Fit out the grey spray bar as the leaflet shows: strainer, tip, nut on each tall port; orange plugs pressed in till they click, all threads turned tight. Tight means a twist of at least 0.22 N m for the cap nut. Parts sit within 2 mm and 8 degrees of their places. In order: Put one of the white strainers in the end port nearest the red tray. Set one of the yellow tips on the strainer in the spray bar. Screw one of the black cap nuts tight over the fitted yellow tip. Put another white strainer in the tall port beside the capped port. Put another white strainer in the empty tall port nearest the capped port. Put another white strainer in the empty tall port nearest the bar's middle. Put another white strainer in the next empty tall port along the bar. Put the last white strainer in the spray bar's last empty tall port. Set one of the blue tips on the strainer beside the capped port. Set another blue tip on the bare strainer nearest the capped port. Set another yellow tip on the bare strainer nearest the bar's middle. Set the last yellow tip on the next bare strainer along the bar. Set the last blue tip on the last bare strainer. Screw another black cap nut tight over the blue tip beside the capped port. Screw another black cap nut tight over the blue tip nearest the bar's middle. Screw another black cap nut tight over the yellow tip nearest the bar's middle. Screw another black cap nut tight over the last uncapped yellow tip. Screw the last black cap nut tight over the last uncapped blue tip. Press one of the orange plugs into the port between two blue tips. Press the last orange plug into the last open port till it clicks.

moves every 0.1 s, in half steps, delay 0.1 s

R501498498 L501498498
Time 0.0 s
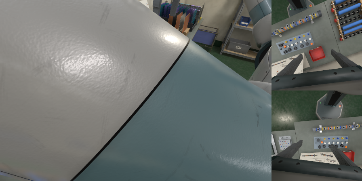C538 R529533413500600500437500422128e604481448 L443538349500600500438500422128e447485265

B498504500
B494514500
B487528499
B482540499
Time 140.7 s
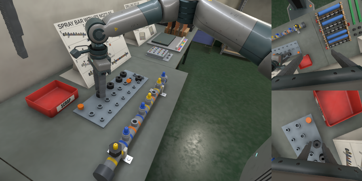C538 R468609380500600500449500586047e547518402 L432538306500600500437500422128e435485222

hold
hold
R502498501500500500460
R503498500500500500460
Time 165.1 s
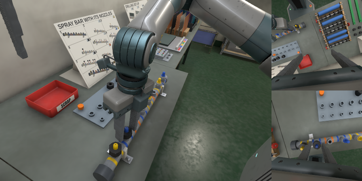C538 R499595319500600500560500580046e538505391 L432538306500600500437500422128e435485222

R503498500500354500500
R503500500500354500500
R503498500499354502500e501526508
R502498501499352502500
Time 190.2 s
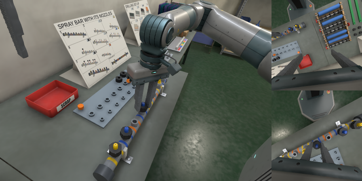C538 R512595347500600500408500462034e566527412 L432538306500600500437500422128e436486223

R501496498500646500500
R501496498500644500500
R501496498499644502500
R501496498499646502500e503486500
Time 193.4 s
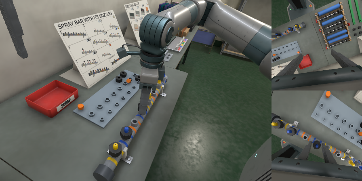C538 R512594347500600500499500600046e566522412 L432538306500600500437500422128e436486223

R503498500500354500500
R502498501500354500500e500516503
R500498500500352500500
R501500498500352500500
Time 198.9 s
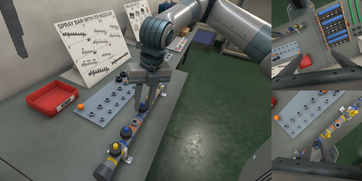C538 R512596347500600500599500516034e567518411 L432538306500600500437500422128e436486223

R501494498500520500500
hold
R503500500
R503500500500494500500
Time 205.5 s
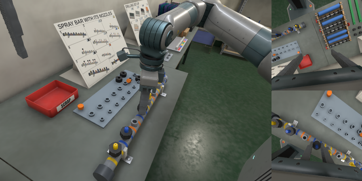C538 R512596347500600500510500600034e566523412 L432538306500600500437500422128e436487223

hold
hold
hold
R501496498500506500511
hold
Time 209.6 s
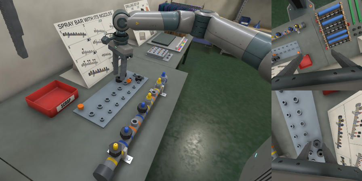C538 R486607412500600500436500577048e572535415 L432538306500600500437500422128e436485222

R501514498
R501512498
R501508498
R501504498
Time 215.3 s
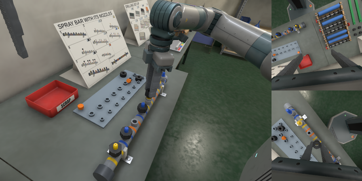C538 R519588361500600500528500404034e581533418 L432538306500600500437500422128e435485223

R501520498
R501516498
R501514498
R503510500
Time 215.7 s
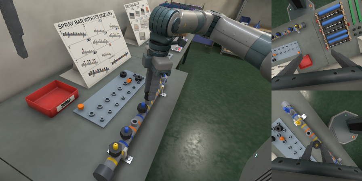C538 R519592361500600500528500404034e581535418 L432538306500600500437500422128e435485223

hold
R501504498
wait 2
R501504498500546500500
R501504498500592500500
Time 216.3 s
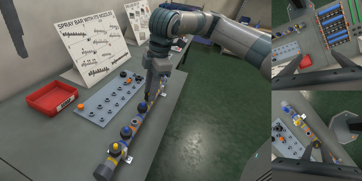C538 R519593361500600500527500404034e581536418 L432538306500600500437500422128e435485223

R501504498500630500500e499498502
R501504498500642500500
R500502500500646500500
R500502500500646500500e500494500
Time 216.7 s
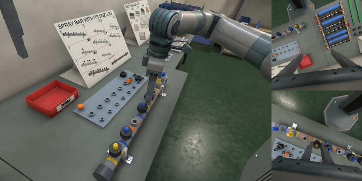C538 R519593361500600500469500405034e581535418 L432538306500600500437500422128e435485223

R500502500500646500500
R500502500500646500500
R500502500500648500500e500494500
R500502500500648500500
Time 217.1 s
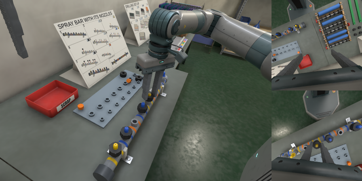C538 R519593361500600500409500458034e581534418 L432538306500600500437500422128e435485223

R500502500500648500500
R503502500500646500500e503490500
R503502500500646500500
R503502500500646500500
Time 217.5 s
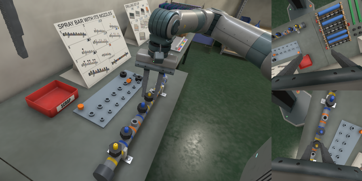C538 R519593361500600500408500539034e581533418 L432538306500600500437500422128e436486223

R503502500500648500500
R503502500500648500500
R501500498500648500500e502490501
R501500498500648500500
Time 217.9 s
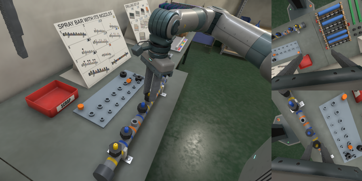C538 R519593361500600500466500594034e581531418 L432538306500600500437500422128e436486223

R501500498500646500500
R501500498499646502500
R501500498499646502500
R501500498500646500500e502490501
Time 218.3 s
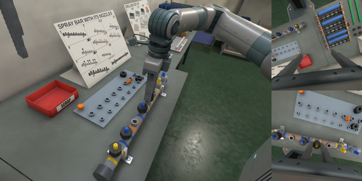C538 R519593361500600500547500588034e582530418 L432538306500600500437500422128e436486223

R501500498500646500500
R501500498500642500500
R501500498500622500500
R501500498500598500500
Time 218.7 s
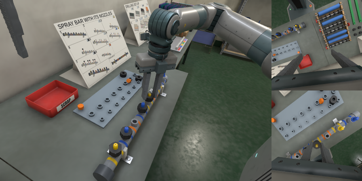C538 R519593361500600500597500525034e582528418 L432538306500600500437500422128e436485223

R501500498500566500500
R501500498500540500512
R501500498500520500500
hold
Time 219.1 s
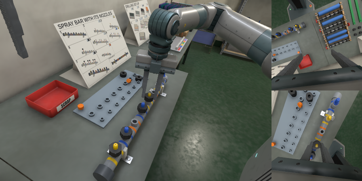C538 R519593361500600500598500480045e582528418 L432538306500600500437500422128e436485223

hold
R501498498502494501500
R501498498502454501500e502496501
R501498498500408500500
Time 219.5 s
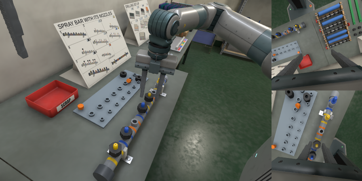C538 R519593361500600500597500477046e582528418 L432538306500600500437500422128e436485223

R503498500500374500500
R501498498500360500500
R503498500500356500500e502508501
R503498500500354500500
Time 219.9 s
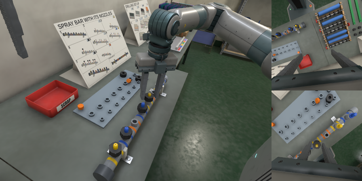C538 R519593361500600500594500535046e582528418 L432538306500600500437500422128e436486223

R501498498500354500500
R500498500500354500500
R500498500500354500500e497510500
R501498498500354500500
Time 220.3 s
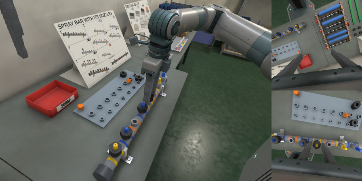C538 R519593361500600500537500593046e582530418 L432538306500600500437500422128e436486223

R501498498500354500500
R501500498500352500500
R501498498500352500500e499512502
R501500498500354500500 Le499502504
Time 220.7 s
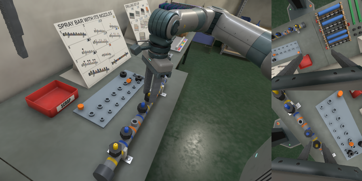C538 R519593361500600500456500590046e581532418 L432538306500600500437500422128e436485223

R501498498500354500500e502504501
R501500498500354500500
R500496500500354500500
R501496498500354500500e499508502
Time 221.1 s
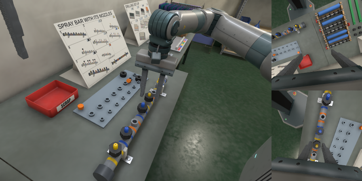C538 R519593361500600500404500527046e581533418 L432538306500600500437500422128e436486223

R503498500500354500500
R503500500500354500500
R503502500500354500500
R501500498502352501500e496508499
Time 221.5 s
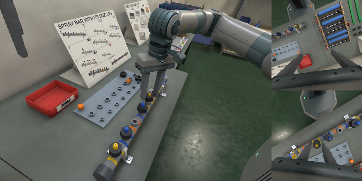C538 R519593361500600500415500447046e581534418 L432538306500600500437500422128e435485222

R501498498502352501500
R501498498502356501500
R501498498500376500500
R501498498500402500500
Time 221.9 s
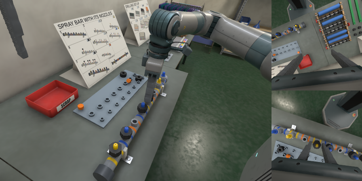C538 R519593361500600500483500402046e581536418 L432538306500600500437500422128e435485222

R501502498500434500500
R501506498500460500500
hold
hold
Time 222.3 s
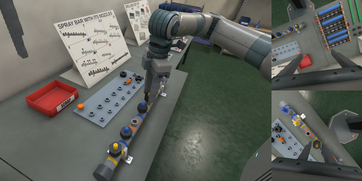C538 R519594361500600500528500404046e581537418 L432538306500600500437500422128e435485223

hold
R501498498502500501460
R501498498502500501460
R503498500500500500466
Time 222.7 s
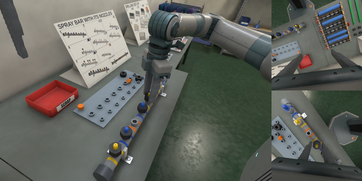C538 R519594361500600500531500405034e581538418 L432538306500600500437500422128e435485223

hold
hold
hold
R503498500500546500500e498492499
R501498498500592500500
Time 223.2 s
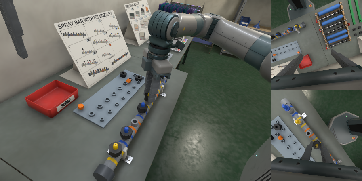C538 R519594361500600500531500405034e581538418 L432538306500600500437500422128e435485222

R501498498500628500500
R501498498500640500500e497492500
R501498498500644500500
R501498498500644500500
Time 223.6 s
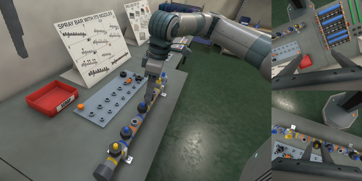C538 R519594361500600500453500412034e581536418 L432538306500600500437500422128e436485223

R501498498500644500500
R501498498500646500500e502490501
R501498498500646500500
R501498498500646500500
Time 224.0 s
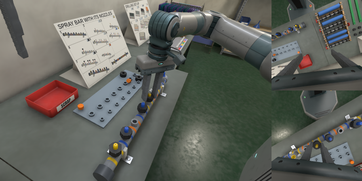C538 R519594361500600500407500464034e581535418 L432538306500600500437500422128e436485223

R501498498500646500500
R501498498500646500500
R501496498499646502500e503490500
R501496498499644502500 Le498500503
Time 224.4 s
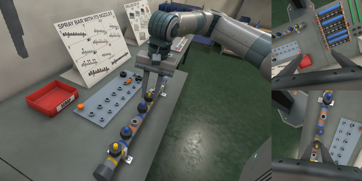C538 R519595361500600500411500545034e581534418 L432538306500600500437500422128e436486223

R501496498499644502500
R501496498499646502500
R500496500499646502500
R500496500499646502500
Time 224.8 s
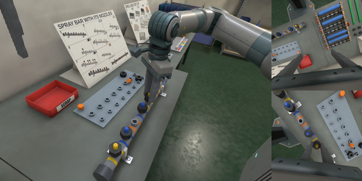C538 R519595361500600500473500596034e581532418 L432538306500600500437500422128e436485223

R500496500499646502500
R500496500499646502500
R500496500499646502500e503492500
R500496500499646502500
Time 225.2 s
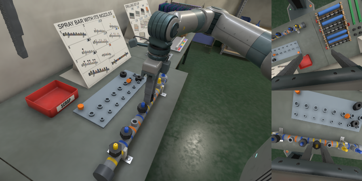C538 R519595361500600500553499585034e581532418 L432538306500600500437500422128e436485223

R500496500500646503500
R500496500500642503500
R500496500500624503500e504488501
R500494500500598503500
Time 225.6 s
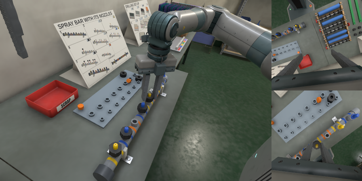C538 R519595361501600500598499520034e581530418 L432538306500600500437500422128e436486223

R500494500500566503500
R500494500502540501512
R500494500502520501500
hold
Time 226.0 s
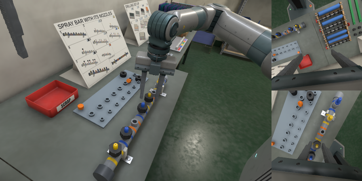C538 R519594361500600500598500482046e582529418 L432538306500600500437500422128e436485223

hold
R503500500499494502500
R503500500500454500500
R503498500500410500500
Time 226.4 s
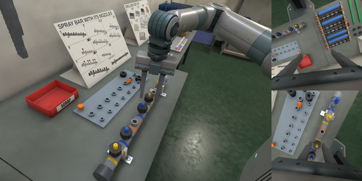C538 R519594361500600500598500482046e582529418 L432538306500600500437500422128e436485223

R501498498500374500500
R501498498500360500500e502508501
R501500498500356500500 Le499502504
R501498498500354500500
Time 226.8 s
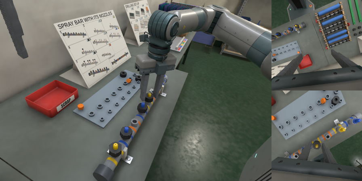C538 R519594361500600500588500548046e582530418 L432538306500600500437500422128e436486223

R501498498500354500500
R501500498500354500500
R501500498500354500500
R501498498500352500500
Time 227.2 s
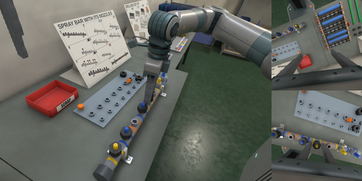C538 R519594361500600500523500597046e581531418 L432538306500600500437500422128e436485223

R501498498500352500500e499510502
R501498498500354500500 Le499502504
R501498498500354500500e503502502
R503500500500354500500
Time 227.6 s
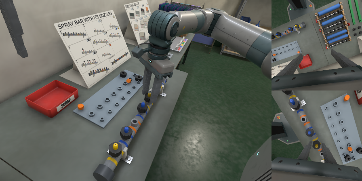C538 R519594361500600500443500582046e581533418 L432538306500600500437500422128e435484222

R500496500500354500500
R501496498500354500500
R501498498500354500500e499510502
R501498498500352500500
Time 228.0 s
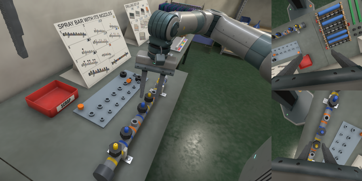C538 R519594361500600500401500513046e581534418 L432538306500600500437500422128e436486223

R503500500500352500500
R503502500500354500500
R501500498500354500500e499506502
R501498498500354500500
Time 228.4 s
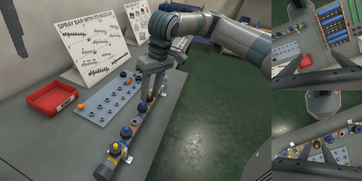C538 R519594361500600500424500435046e581536418 L432538306500600500437500422128e435485222

R501498498502354501500
R501496498502358501500
R501498498502376501500e497502500
R501500498501400498500
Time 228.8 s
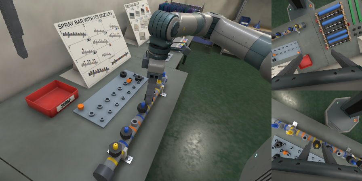C538 R519594361499600500496500400046e581537418 L432538306500600500437500422128e436485223

R501502498501432498500
R501504498500460500500
R503504500500480500500
hold
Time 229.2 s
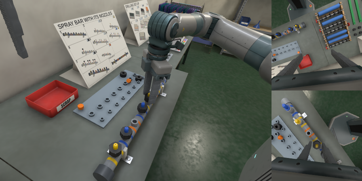C538 R519595361500600500535500406046e581537418 L432538306500600500437500422128e436486223

hold
R501500498500500500460
R501500498500500500460
R501500498500500500464
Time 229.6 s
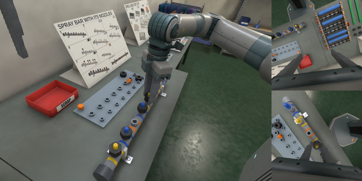C538 R519595361500600500536500407034e581537418 L432538306500600500437500422128e436486223

hold
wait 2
R500500500500546500500
R500500500500594500500
R500500500500630500500
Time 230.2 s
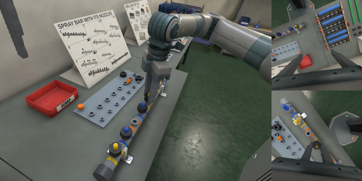C538 R519595361500600500524500403034e581537418 L432538306500600500437500422128e436486223

R500498500500642500500e500494500
R500498500500644500500
R500498500502646501500
R500498500500646500500
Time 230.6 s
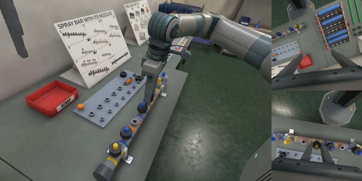C538 R519595361500600500449500414034e581537418 L432538306500600500437500422128e436485223

R500498500500646500500e499494502
R500498500500646500500
R500498500500646500500
R500498500500646500500
